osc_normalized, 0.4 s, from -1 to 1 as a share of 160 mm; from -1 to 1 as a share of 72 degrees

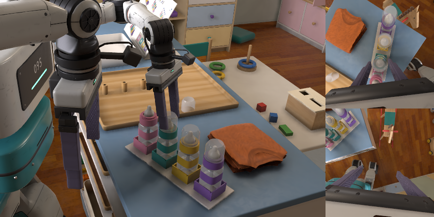R 301 -219 323, 0 0 -100, 0 -100 0, 128. L 447 177 159, 16 -7 -98, -41 -91 0, 63. Base. Camera 452 -757 760, -2 85 -52, 100 6 5

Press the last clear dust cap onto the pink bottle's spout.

[0.000, 0.000, 0.000, 0.000, 0.000, 0.000, -1.00, 0.000, 0.000, 0.100, 0.000, 0.000, 0.000, 0.00, 0.000, 0.000, 0.000]
